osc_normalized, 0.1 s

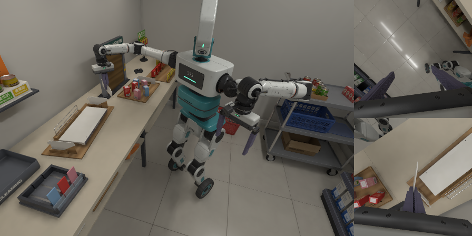R 461 -486 196, 0 0 -100, 100 -9 0, 2. L 325 441 307, 0 0 -100, 0 -100 0, 128. Base. Camera 906 689 851, -56 -57 -60, -75 66 7

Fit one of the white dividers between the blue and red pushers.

[0.000, 0.000, 0.000, 0.000, 0.000, 0.000, 1.00, 0.000, 0.000, 0.000, 0.000, 0.000, 0.000, -1.00, 0.148, 0.003, 0.089]
